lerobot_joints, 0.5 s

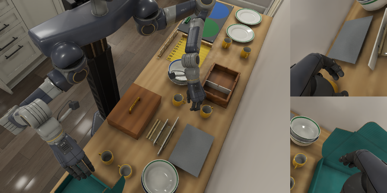R joints 90 75 -47 112 81 -100 12, 377 -401 1128, 0 0 -100, 100 0 0, 96, tips 15 -12 123, 21 106 124, 4 106 125, -13 107 122, -28 104 102. L joints 58 96 -108 115 57 -41 50, 466 158 949, 3 -1 -100, -91 42 -3, 30, tips 15 -25 125, 24 -69 126, 7 -70 126, -10 -40 66, -22 -39 60. Torso joints 591. Base. Camera 690 -391 1877, -38 38 -84, 70 72 0
{"right_j1.pos": 90.0, "right_j2.pos": 75.3, "right_j3.pos": -46.5, "right_j4.pos": 112.3, "right_j5.pos": 81.2, "right_j6.pos": -99.5, "right_j7.pos": 12.1, "right_grip.pos": 100, "right_thumb_x.pos": 14.9, "right_thumb_y.pos": -12.0, "right_thumb_z.pos": 123.1, "right_index_x.pos": 21.1, "right_index_y.pos": 105.6, "right_index_z.pos": 124.2, "right_middle_x.pos": 3.9, "right_middle_y.pos": 106.3, "right_middle_z.pos": 125.3, "right_ring_x.pos": -12.6, "right_ring_y.pos": 106.7, "right_ring_z.pos": 121.6, "right_little_x.pos": -28.1, "right_little_y.pos": 104.4, "right_little_z.pos": 102.2, "left_j1.pos": 57.6, "left_j2.pos": 95.9, "left_j3.pos": -108.0, "left_j4.pos": 115.3, "left_j5.pos": 57.0, "left_j6.pos": -41.4, "left_j7.pos": 50.4, "left_grip.pos": 31, "left_thumb_x.pos": 15.1, "left_thumb_y.pos": -24.6, "left_thumb_z.pos": 124.7, "left_index_x.pos": 24.1, "left_index_y.pos": -69.2, "left_index_z.pos": 125.8, "left_middle_x.pos": 7.1, "left_middle_y.pos": -69.6, "left_middle_z.pos": 125.9, "left_ring_x.pos": -9.7, "left_ring_y.pos": -40.4, "left_ring_z.pos": 66.3, "left_little_x.pos": -21.6, "left_little_y.pos": -38.8, "left_little_z.pos": 59.6, "t1.pos": 591.3, "forward.pos": 0.0, "left.pos": 0.0, "turn_left.pos": 0.0}

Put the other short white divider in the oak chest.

{"right_j1.pos": 90.1, "right_j2.pos": 75.2, "right_j3.pos": -46.4, "right_j4.pos": 112.5, "right_j5.pos": 81.2, "right_j6.pos": -99.6, "right_j7.pos": 12.1, "right_grip.pos": 100, "right_thumb_x.pos": 14.9, "right_thumb_y.pos": -12.0, "right_thumb_z.pos": 123.1, "right_index_x.pos": 21.1, "right_index_y.pos": 105.6, "right_index_z.pos": 124.3, "right_middle_x.pos": 3.9, "right_middle_y.pos": 106.3, "right_middle_z.pos": 125.3, "right_ring_x.pos": -12.6, "right_ring_y.pos": 106.7, "right_ring_z.pos": 121.6, "right_little_x.pos": -28.1, "right_little_y.pos": 104.3, "right_little_z.pos": 102.2, "left_j1.pos": 17.7, "left_j2.pos": 85.3, "left_j3.pos": -100.8, "left_j4.pos": 108.7, "left_j5.pos": 45.1, "left_j6.pos": -88.1, "left_j7.pos": 102.1, "left_grip.pos": 31, "left_thumb_x.pos": 15.1, "left_thumb_y.pos": -24.6, "left_thumb_z.pos": 124.7, "left_index_x.pos": 24.1, "left_index_y.pos": -69.2, "left_index_z.pos": 125.8, "left_middle_x.pos": 7.0, "left_middle_y.pos": -69.7, "left_middle_z.pos": 125.9, "left_ring_x.pos": -9.7, "left_ring_y.pos": -40.0, "left_ring_z.pos": 65.9, "left_little_x.pos": -21.5, "left_little_y.pos": -38.8, "left_little_z.pos": 60.0, "t1.pos": 592.1, "forward.pos": -0.2, "left.pos": 0.0, "turn_left.pos": 0.0}
